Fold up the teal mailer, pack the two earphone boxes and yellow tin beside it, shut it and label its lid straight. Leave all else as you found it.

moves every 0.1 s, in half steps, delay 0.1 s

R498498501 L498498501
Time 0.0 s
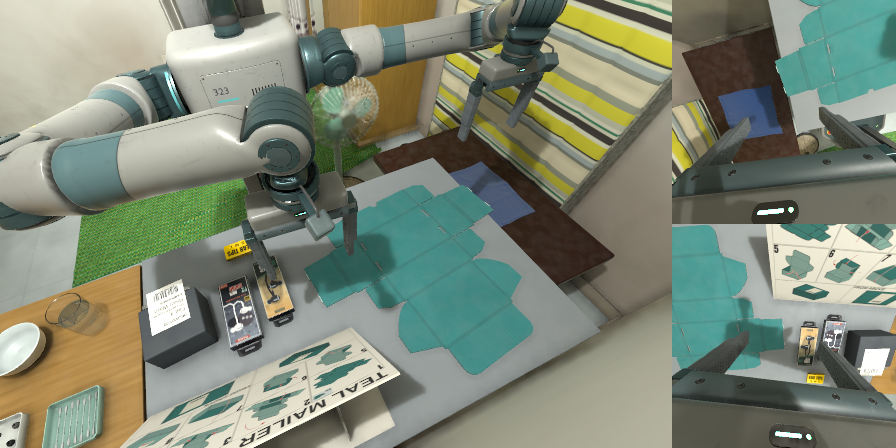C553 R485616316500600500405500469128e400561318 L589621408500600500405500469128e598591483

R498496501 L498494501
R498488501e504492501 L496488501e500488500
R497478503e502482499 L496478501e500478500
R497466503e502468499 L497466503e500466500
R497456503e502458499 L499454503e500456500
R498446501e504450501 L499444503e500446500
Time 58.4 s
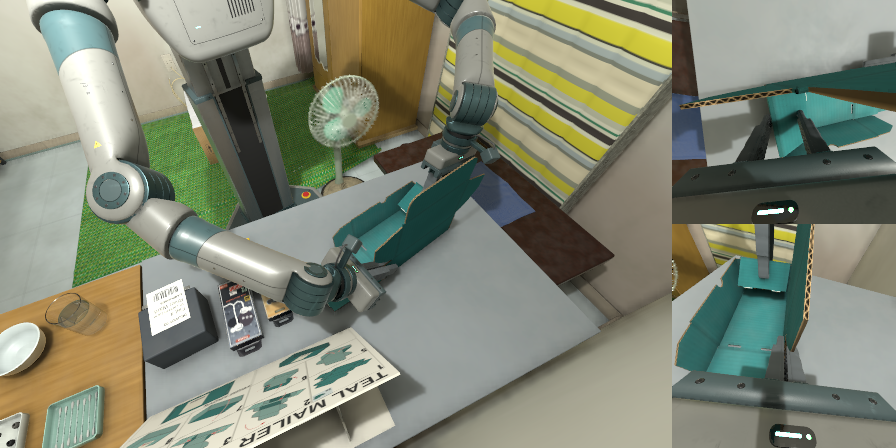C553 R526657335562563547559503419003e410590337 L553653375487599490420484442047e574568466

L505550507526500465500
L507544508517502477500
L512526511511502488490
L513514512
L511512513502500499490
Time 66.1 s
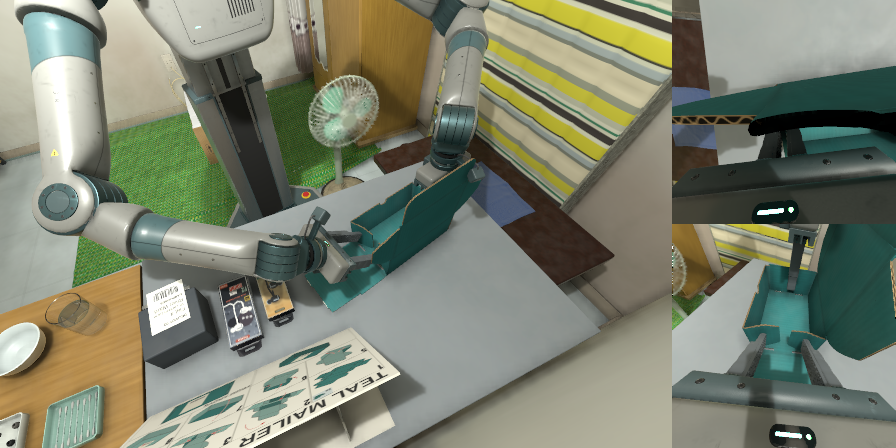C553 R511651345561566543559499419066e388587330 L556660377502600500420502441008e570570458

R478454485477500536500
R492462494475498538506
R503470503474498539500
R508474506474498539500
R513482508473500537500
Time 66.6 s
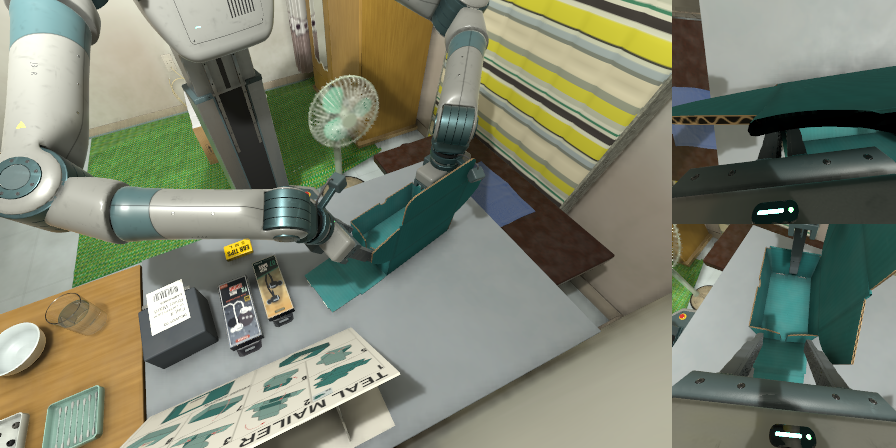C553 R509644343540587530559501419077e398570324 L556660377502600500420502441008e570570458

R517488511473500537500e606440505
R521496516473500537500
R522498515473500537500
R515498512482500526500
hold
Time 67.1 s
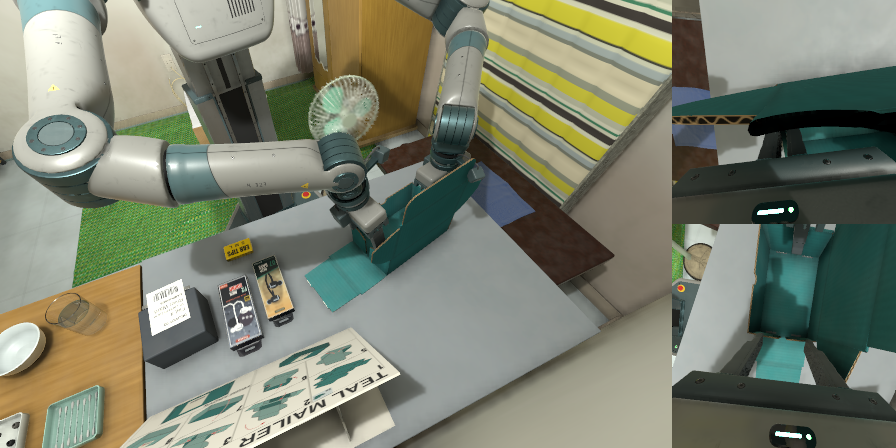C553 R513643346517598513559500419077e416560325 L556660377502600500420502441008e570570458

hold
hold
R496512501 L502506506503502497500
R496526501 L502504506500502500500
R496536501
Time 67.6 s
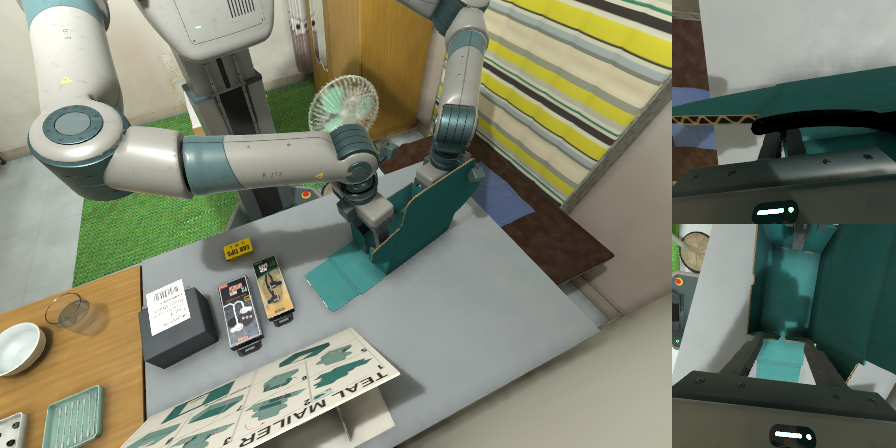C553 R513643346514598511559500419077e421559327 L556660377501600500419501441008e570570458

R497536499 L502504506502500499507
R498524501 L497504503
L493502498502500499505
L492500496
hold
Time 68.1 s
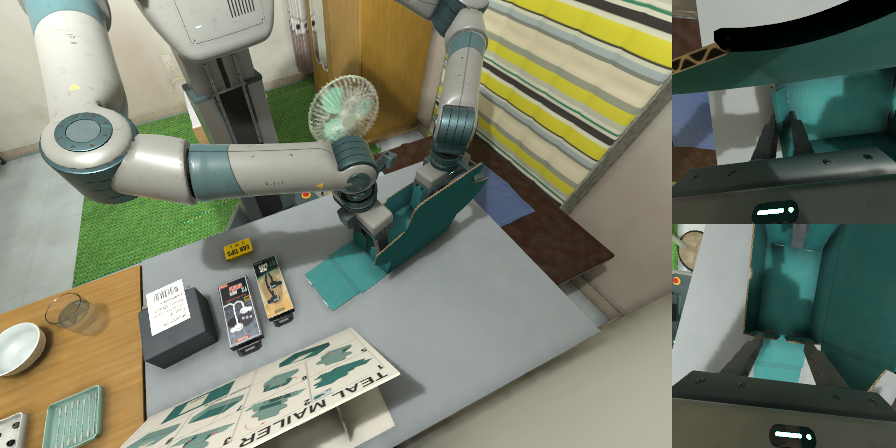C553 R513647346514598511559500419077e421562328 L556661377501600501419501441020e570570457

hold
hold
R495512504498500501479
hold
hold
hold
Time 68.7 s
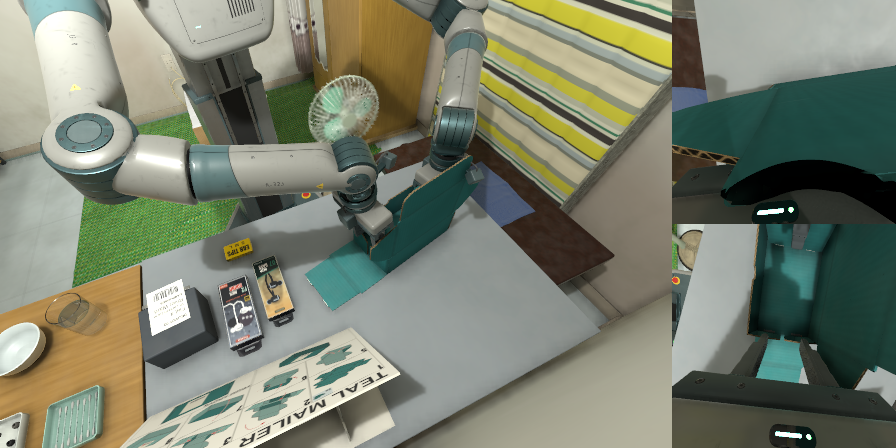C553 R513648346514598510559500419056e421562328 L556661377501600501419501441021e570570457

L501496502501500497500
L504496505502500495500
L506496506504500494488
hold
L501498504
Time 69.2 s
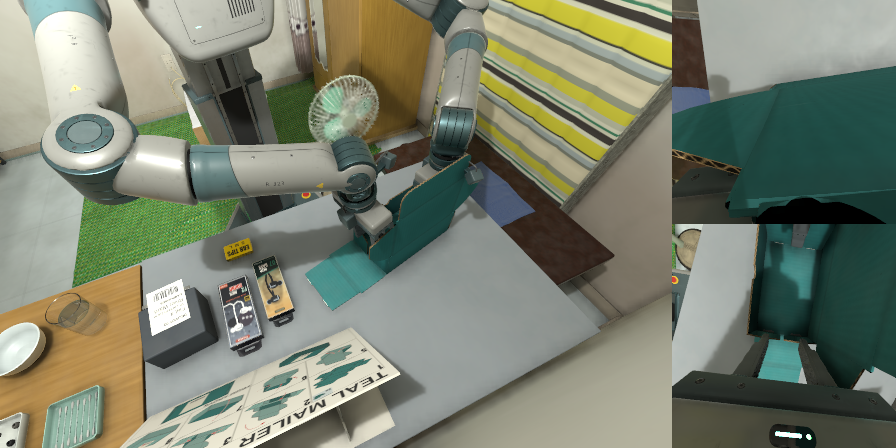C553 R513648346515598510559499419056e421562328 L556661378503600502419504441021e570570457

hold
hold
hold
R497494503
R497474503 L499500503501500497497
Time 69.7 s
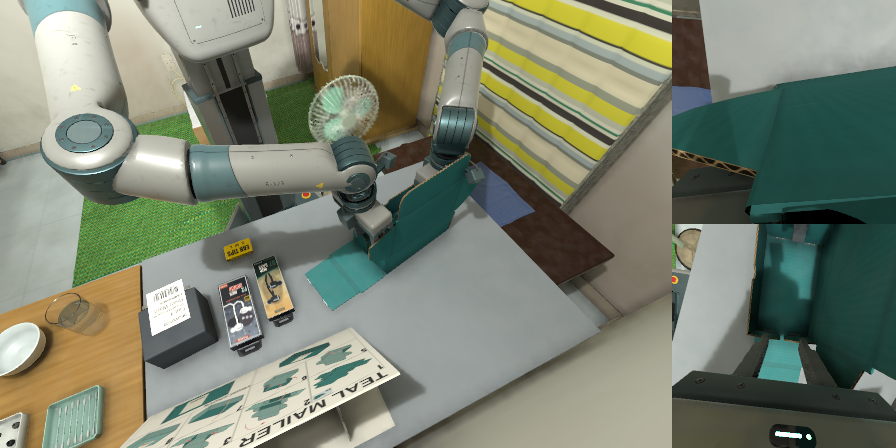C553 R513648346515598510559499419056e421562328 L557661378502600502419503441010e570570457

R501462515503506497488
R511462530506516487500
R517476549508526480478
R521484560510530475500e471520496
R522486562511532473488
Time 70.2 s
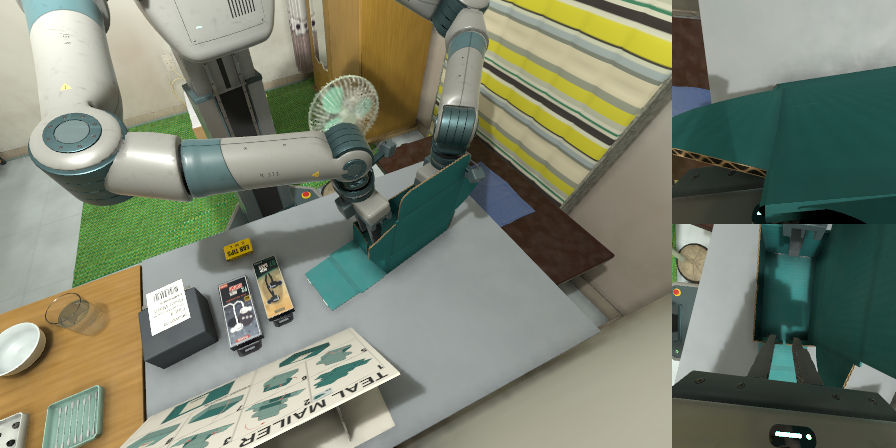C553 R515643351522597511551498414032e417562327 L556661378501600501419502441008e570570458

R522486562511532473500
R523486564511532473489
R524486562511532473500
R528488560511532473494
R535490556511532473500
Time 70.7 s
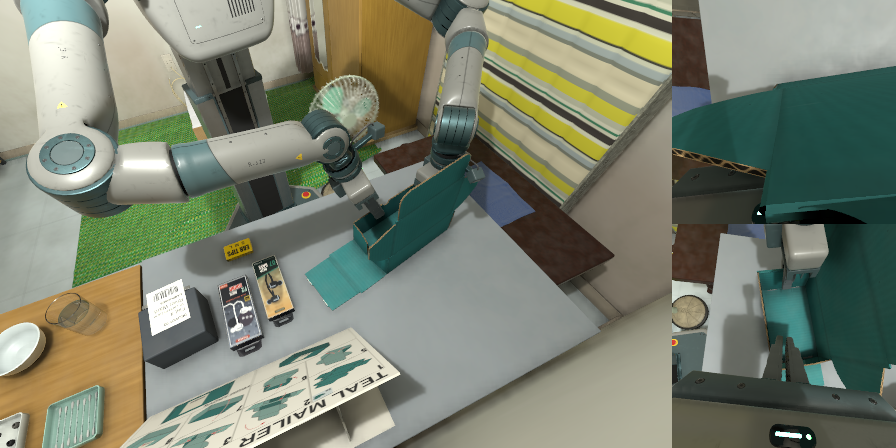C553 R521640365544589511528498404000e411571328 L556661378501600501419502441008e570570458

R544492552511532473500
R557496546510534473500
R566498542510534473500
R571500538510534473500e528574554
R572500536509534471500 Le496496482
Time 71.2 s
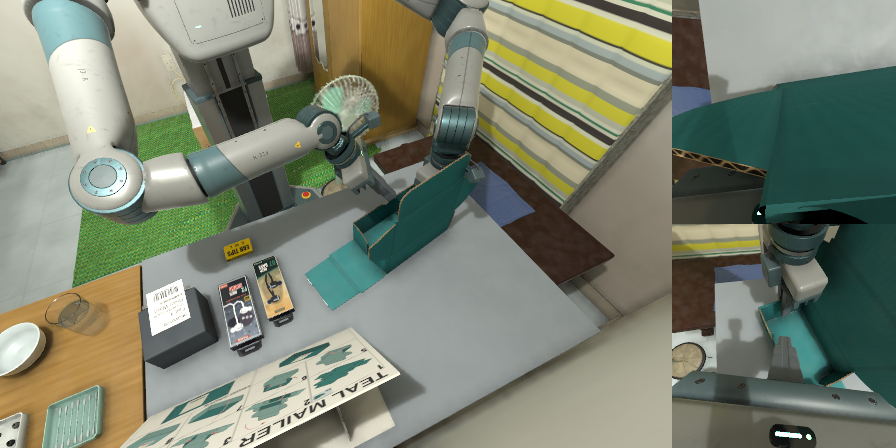C553 R532639375562578505504503400000e414586336 L556661378501600501419502441008e570570458

R572498536509534471500 L500500500
R570500537507534472500
R570500537507534472500
R558510530506528476500
R534524518
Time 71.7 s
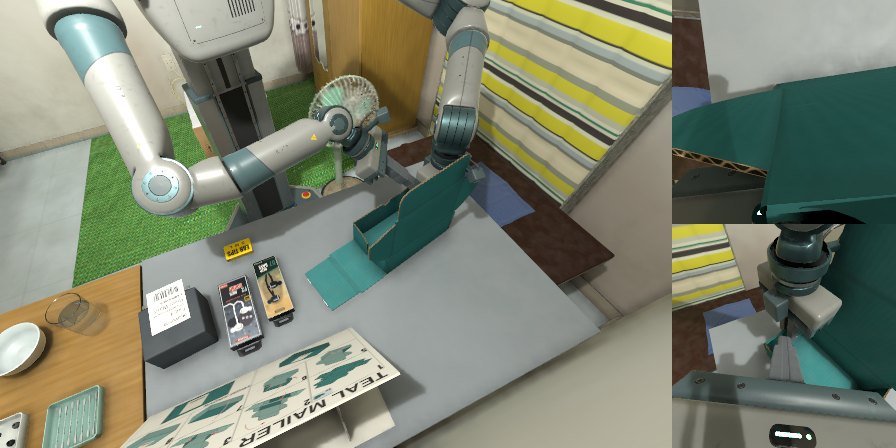C553 R546639382575566494482511402000e419599349 L557661378501600501419502441008e571569457

R513534506
R500534500
R496532501
R496534499e498506505
R496534499
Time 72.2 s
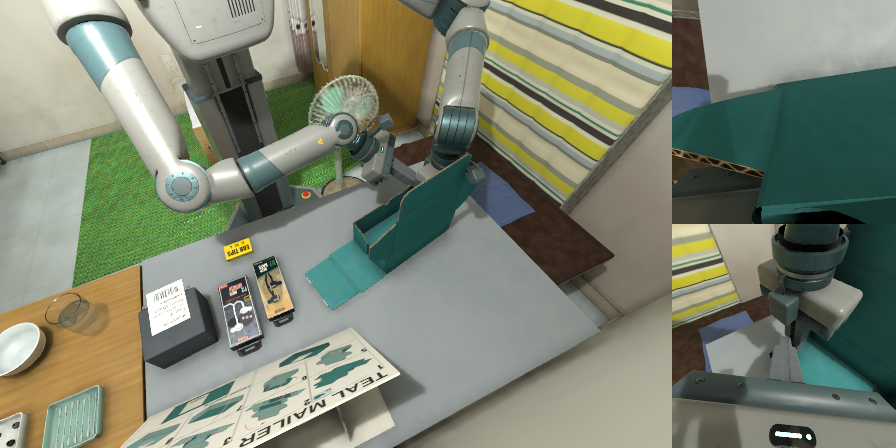C553 R551644385579561490476514404000e420607358 L557661378501600501419501441009e570569457

R496534501
hold
hold
L498496501504500494513
hold
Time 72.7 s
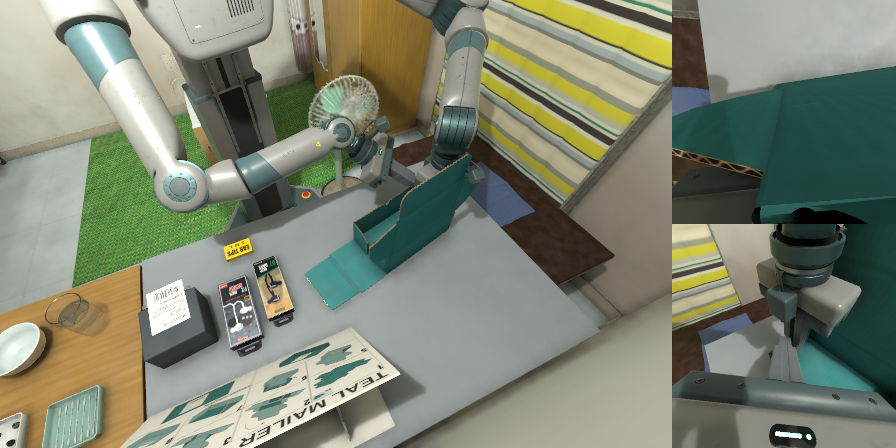C553 R551645384580559489476515404000e419607358 L557661378501600501419501441011e570570457

R494528502
hold
hold
hold
hold
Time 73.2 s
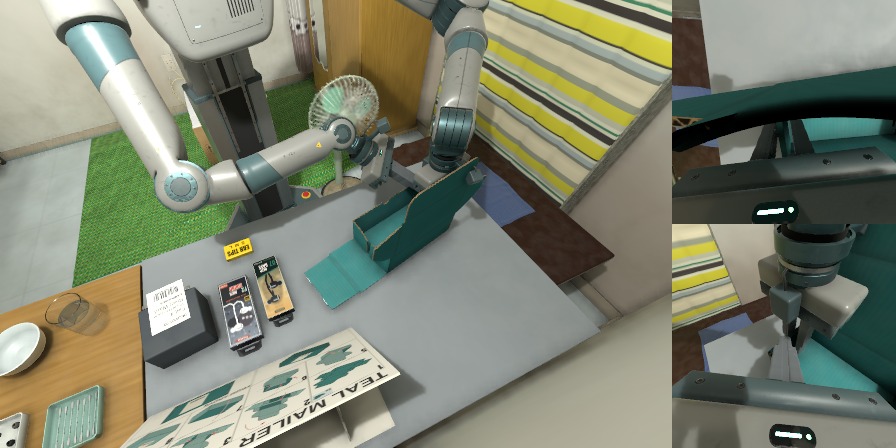C553 R551645385580559489477515404000e419608358 L556661378503600503419504441022e570569456

hold
hold
hold
L503500501
L503502501
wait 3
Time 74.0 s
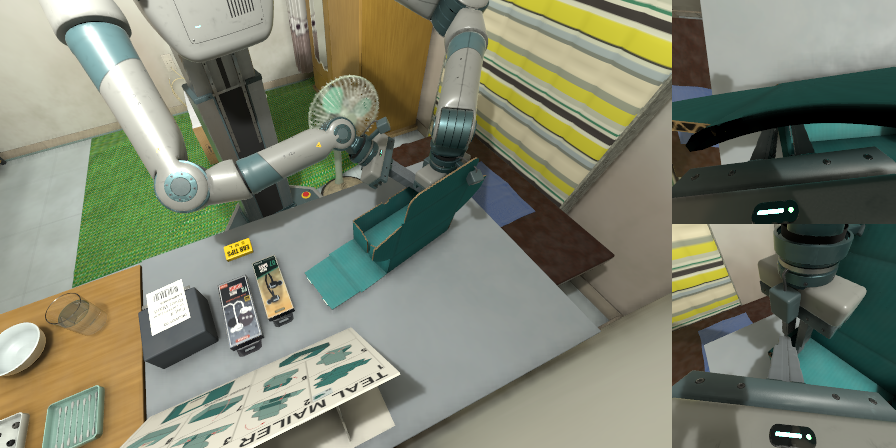C553 R551645385580559489476515404000e419608358 L557661378504600503419505441022e570569456

R494498502
R491472499
R478454491506502506500
R458444477512504504500 L498496501
R426458460523510505500e441480449 L492492501497500503500
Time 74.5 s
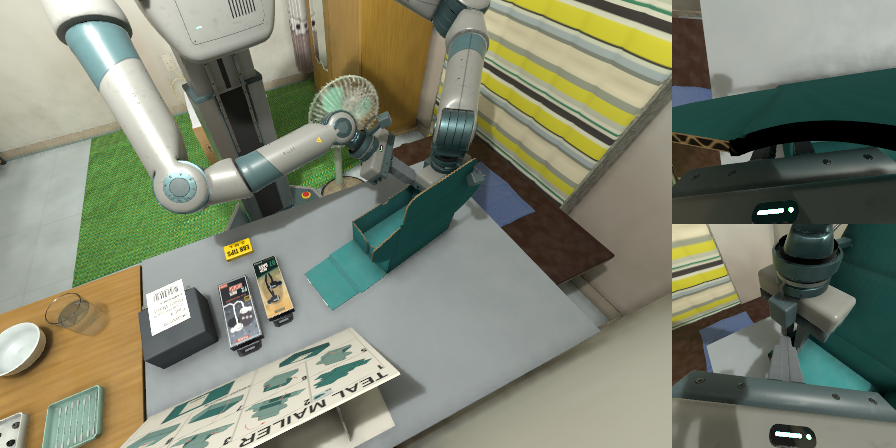C553 R548640383578562490475517405000e418605354 L557662378503600503419504441022e570569456

R404474445532512506500e412482444 L489490500494500506478
R390484435538514506500e393484443
R389488431540514505500e383482446
R388492430538516506500e383478451 L496500501501500497500
R391496426538516506500e382472455 L496500499504500492500
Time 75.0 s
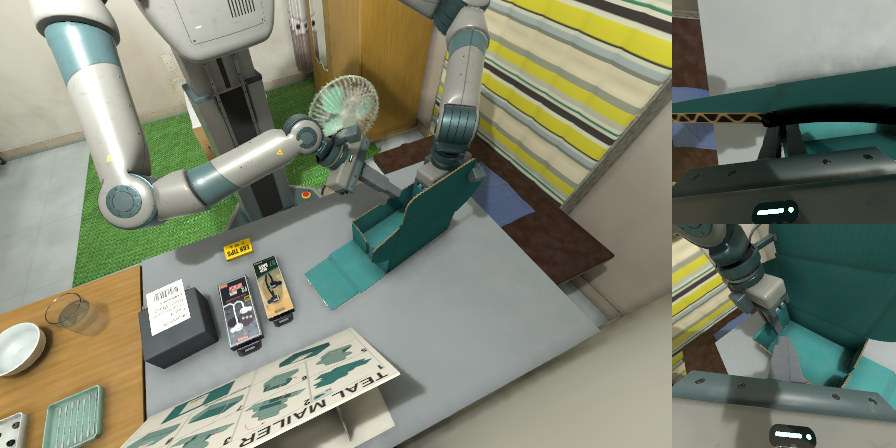C553 R527636369575567499464539415000e396602343 L556661378500600500419501441009e571569458

R395500421537516504500e383466459 L496500499506500492500
R398504417537514504500e387462464
R401506414537514504500e391456467
R403506413537514504500
R403506413536514506500
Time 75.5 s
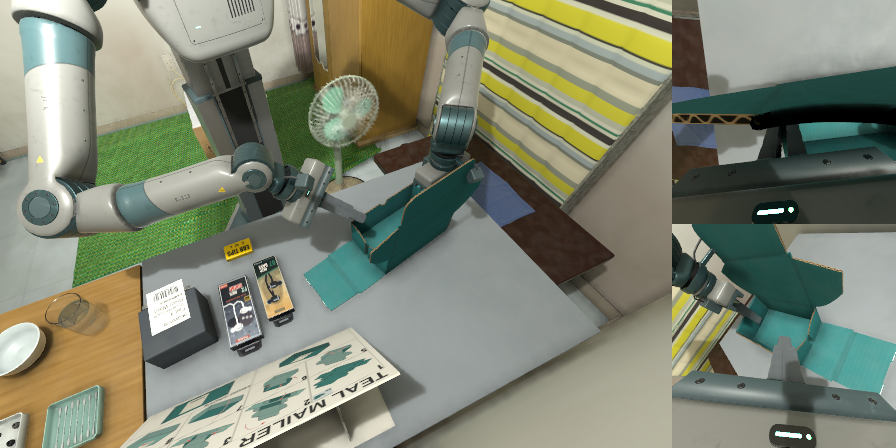C553 R505637351573568509454559434000e372594335 L556660377502600501419502441009e570569457

R403508413536514504500
R408518416536514504500
R413536416536514504500
R420550418536514504500
R424560419536514504500
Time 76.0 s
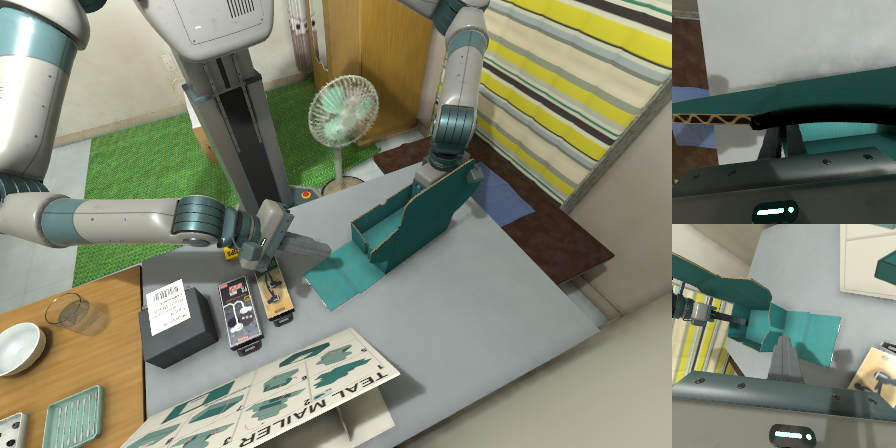C553 R486643332571567520445571456000e355586333 L556660377502600501419502441009e570569457

R427566420536516504500
R433564424534514505500
R452544449522510503500
R476520475
R494504496503502501500
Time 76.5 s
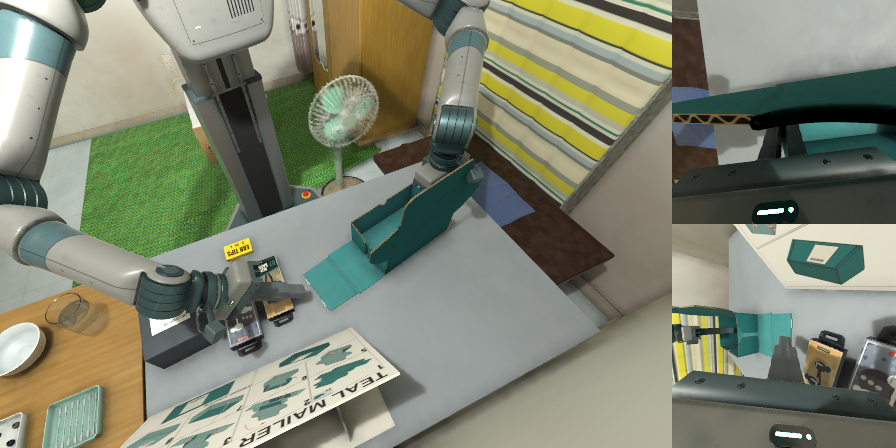C553 R474654318572564527440577476000e351589335 L556660377502600501419502441009e570569457

hold
hold
L501502504500498500500
R501500502 L502500506497498503500
R508516510 L502500506494500508500
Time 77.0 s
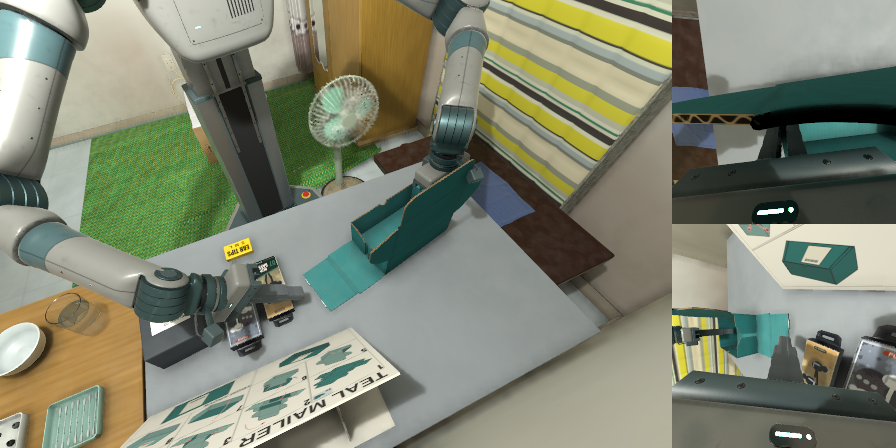C553 R474654318571564527440577477000e351589336 L556661377501600501419501441009e571569458

R517530519 L502498506490500514500
R527534529501500497500 L504498505487500517500
R537524532 L504498505487500517500
R545512537501500496500 L501498502491500512500
R549500536502500493500 L501498502
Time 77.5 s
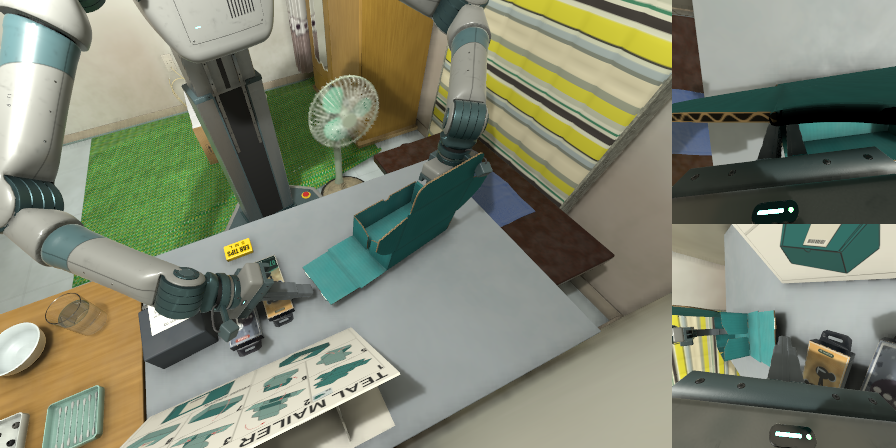C553 R480660323572563528441577478000e356594338 L557661378491599493420489441009e572570464

R544478533505498485500 L498498501503500497500
R537456525507496478518e514516510 L497498499507500491500
R537446527510494475500 L495498498510500486500
R542454534510490475536 L495498498511500483500
R550476539508488480500 L496498499511500483500
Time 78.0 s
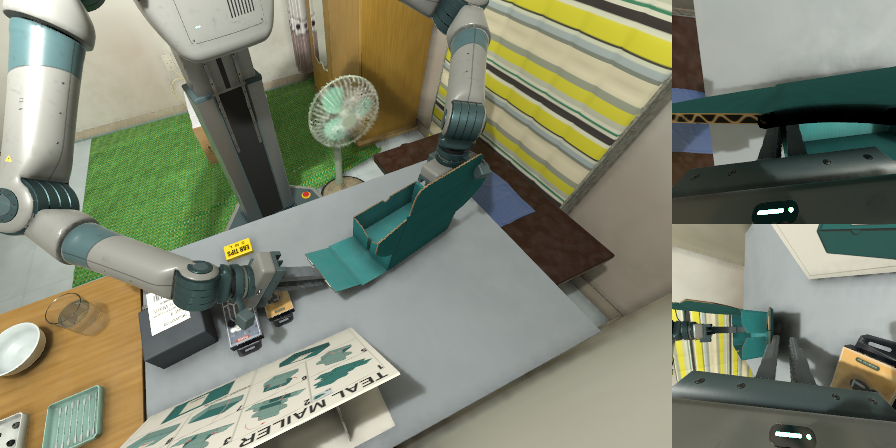C553 R488654329578553533451585480033e358597339 L556661378495600497420495441009e572570462

R553496543505488485510 L496500499510500486500
R555504540503488490500 L497500499507500491500
R553504536501490496505 L499500503504500494500
R553494534498490501500
R552486532498490505504
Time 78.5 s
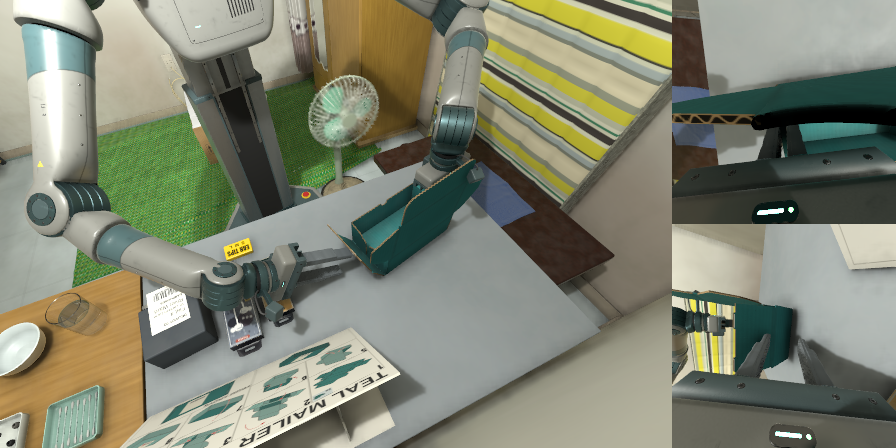C553 R500652338579544542461590479051e370603343 L556660377502600501419502441009e570570457

R547480532494488513500
R544474529490486519500e560456460
R540474528483486525503
R535476528481486530500
R533484527479490535500
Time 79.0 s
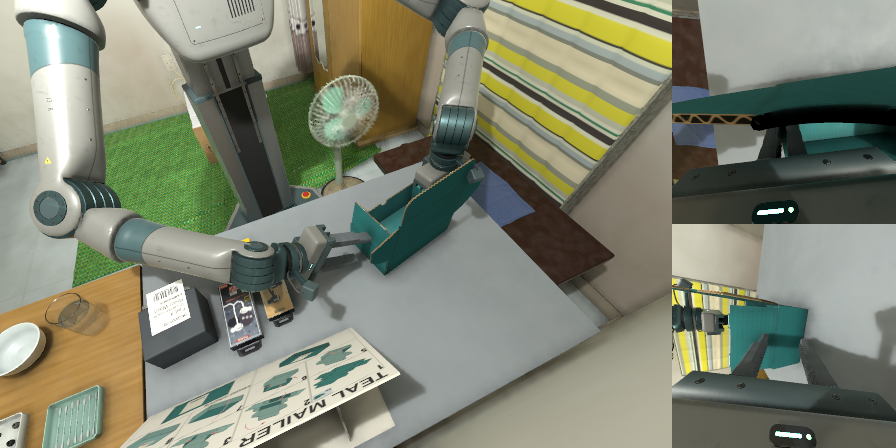C553 R509648344570556545453583469058e380597337 L556661377501600501419502441009e570570457

R531488527475492537500
R528496524474494539500
R524502521474496539497
R518510515474500539500
R512514511473500537496 L498502501
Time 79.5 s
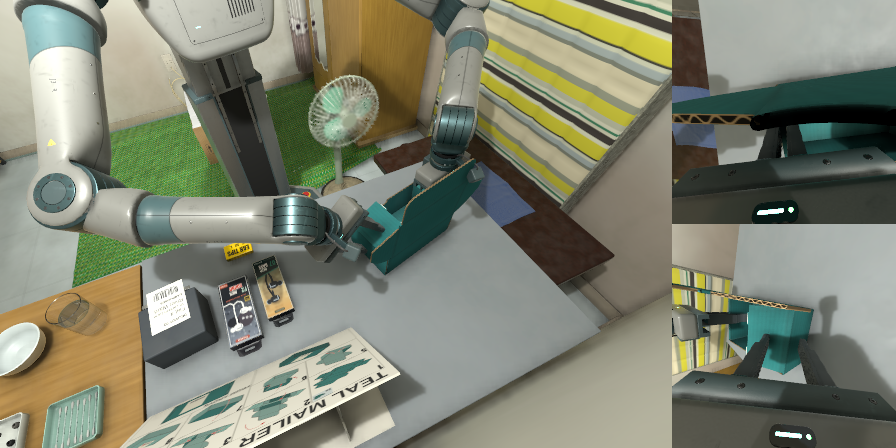C553 R516647348546582534434558452055e400582329 L556661377502600501420502441009e570570457

R506516506473500537500
R501520504474500539497e594456507
R499524503474500539500
R498526501472500540500
R498530501472500540500
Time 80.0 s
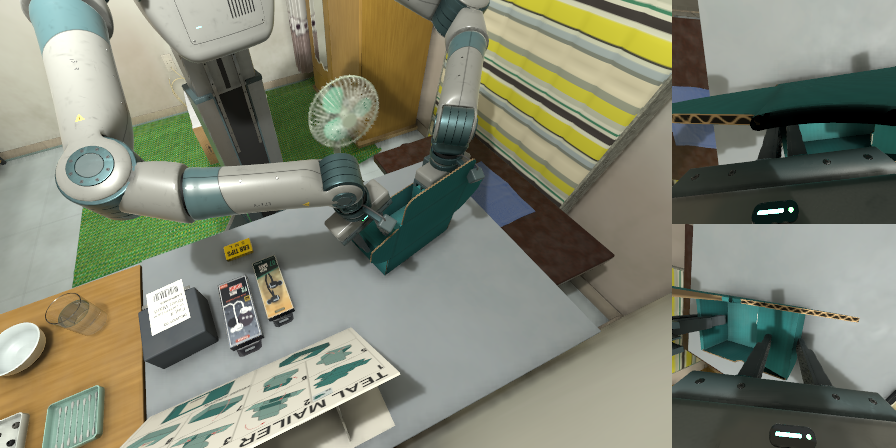C553 R517652349521596516422527444048e418573331 L556661377501600501419502441009e570570457

R498532501473500537500
R493542498473500537500
R490544495474500535497
R487536492482500526500
R484520491490500514491
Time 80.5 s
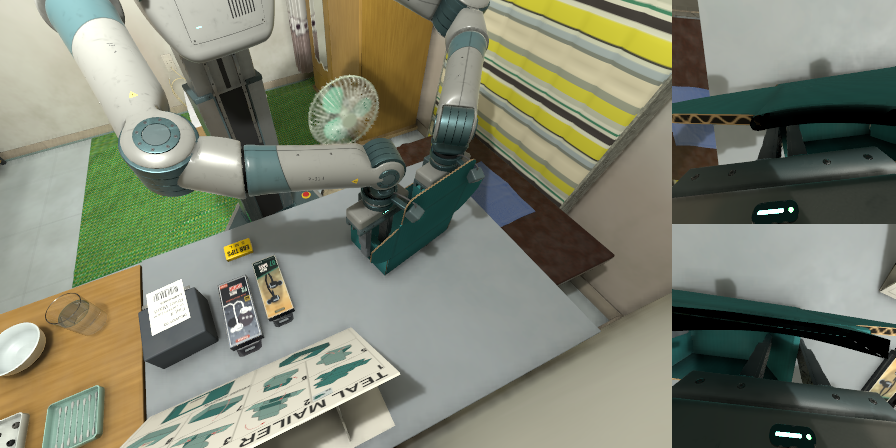C553 R516660349496600497419495441045e437571340 L556661377501600501419502441009e570570457

R481508490
R482504492500500500490
R485502493
R485502493498500501490
R488504496501500497490
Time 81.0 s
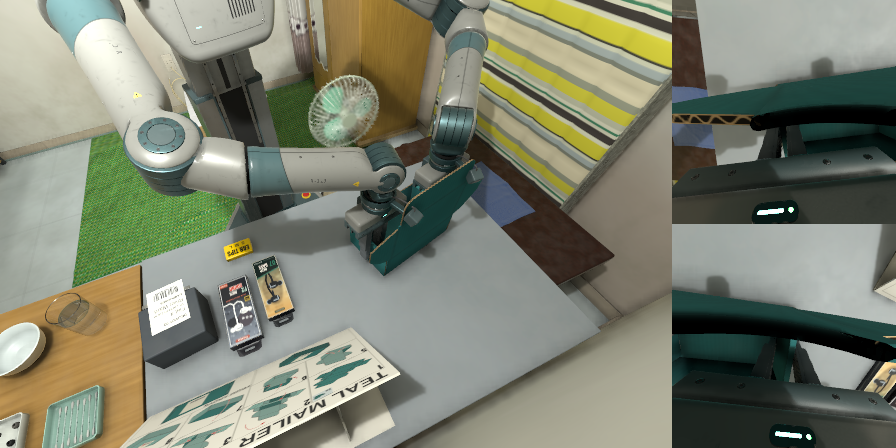C553 R514661347496600497419495441024e435571339 L555661377501600501419501441009e570570457

R490506497504500494490
R493506498503502497491
R496506499500500500495
R496512499
R498518501
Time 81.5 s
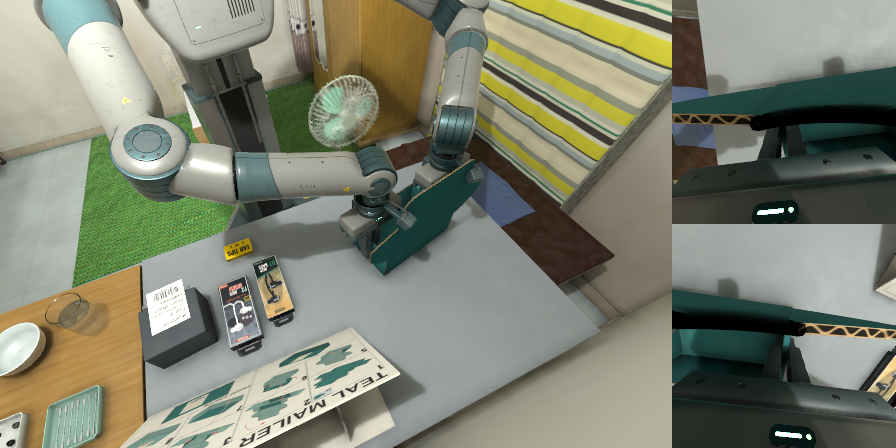C553 R513661347500600500419500441010e431572337 L556661377501600501419502441009e570570457

R498524501e510506511
R498526501
R496524501
hold
R496516501501502502500
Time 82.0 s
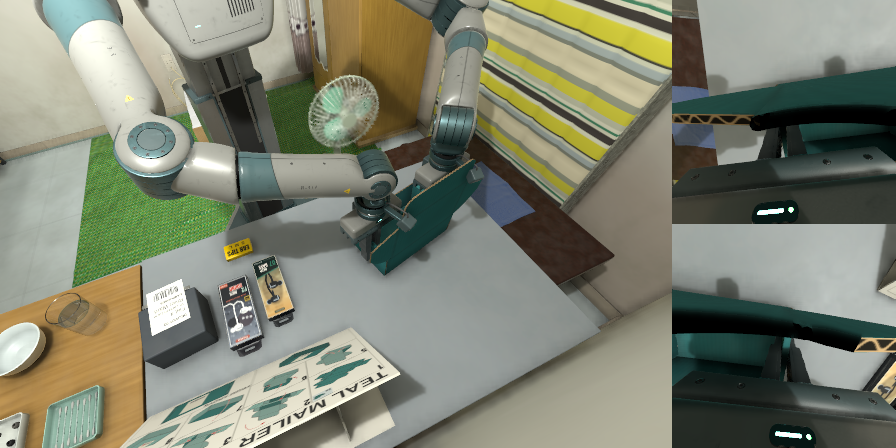C553 R513663346500600499419499441010e432572338 L556661377501600501419502441009e570570457

hold
hold
R496504501
R496498501500500500515
R496496501
hold
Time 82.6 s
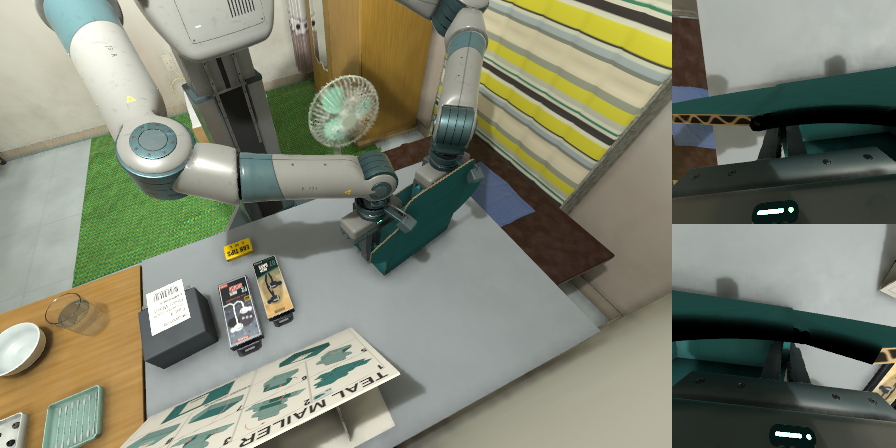C553 R513663346500600499419499441010e432573338 L556661377501600501419501441009e570570457

hold
R498490501
R498466501499502503500
R498436501496500506500
R501412502494500508500
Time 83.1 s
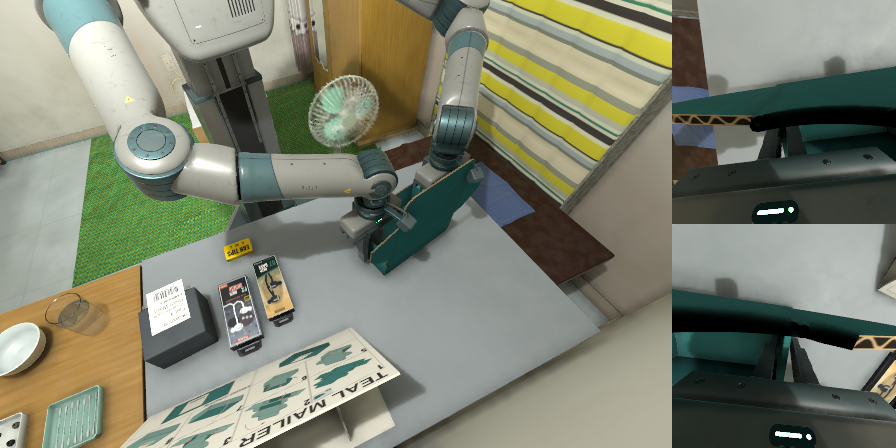C553 R513660347499600499419498442025e432570337 L556661377501600501419502441009e570570457

R499406503494500508500
R501420502493500511500
R501440504491500512500e536458506
R501468504493500511500
R498488501496500506475
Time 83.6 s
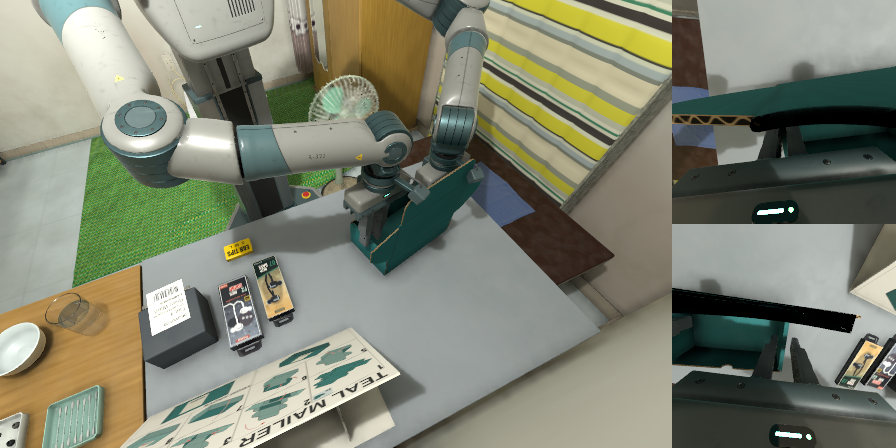C553 R514644347492599494419490442025e437561337 L556661377501600501419502441009e570570457

R496504501
R496512499
R496520501
R498524501
R499528503
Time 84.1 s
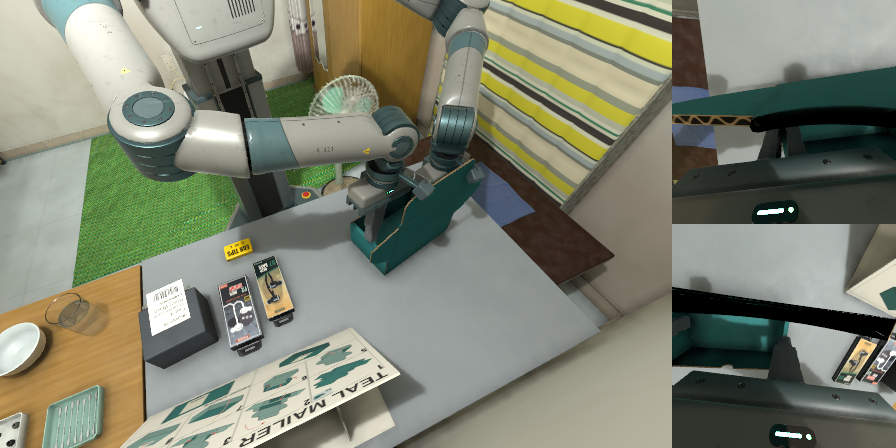C553 R514646347490599493420487442000e438562338 L556661377501600501419502441009e570570457

R498528501
R497528499
hold
hold
hold
